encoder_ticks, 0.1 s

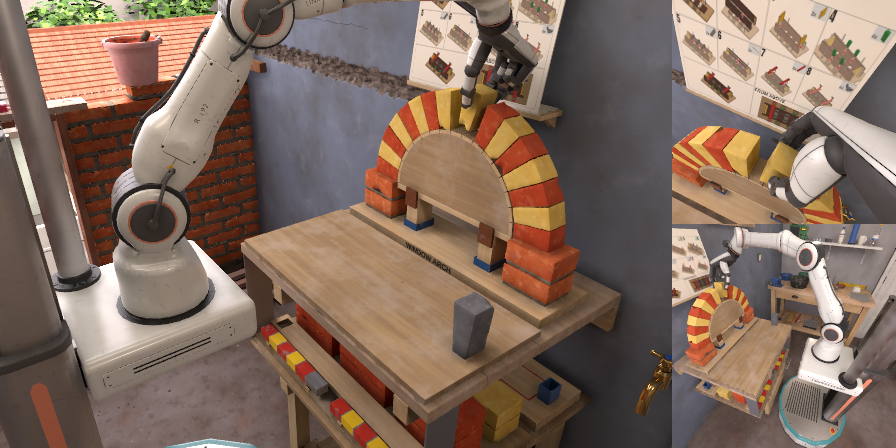R joints 15 28 64 9 68 -37, 781 -59 410, -1 30 -95, 100 0 -1, 50, tips 21 31 176, 33 102 178, 9 102 177, -14 61 79, -31 60 72. Torso joints 538. Base. Camera -155 -823 709, 52 72 -46, 81 -58 -1
2223,2363,2772,2148,2827,1631,50,21,31,176,33,102,178,9,102,177,-14,61,79,-31,60,72,538,0,0,2048

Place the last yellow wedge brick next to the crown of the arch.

2227,2366,2774,2161,2812,1628,35,25,67,166,31,84,174,8,85,172,-14,62,79,-31,60,72,538,0,0,2048
